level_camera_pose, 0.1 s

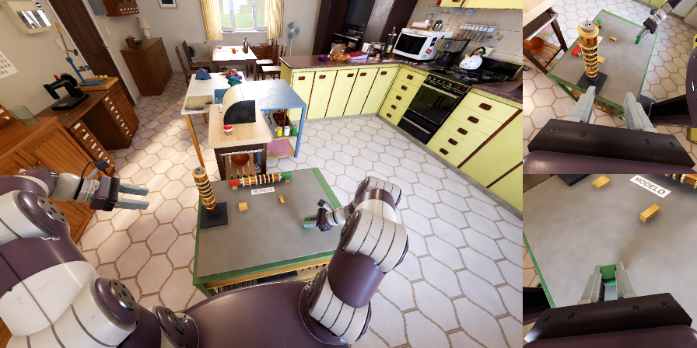R 221 769 438, -67 70 24, 33 0 94, 23. L -390 464 351, 65 69 32, 45 -1 -89, 52. Base. Camera 834, 0 71 71, 100 0 0
R555692360433570524533500594023 L403616338565569532545499411052 B500500500

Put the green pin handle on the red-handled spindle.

R554688360433570524533500594016
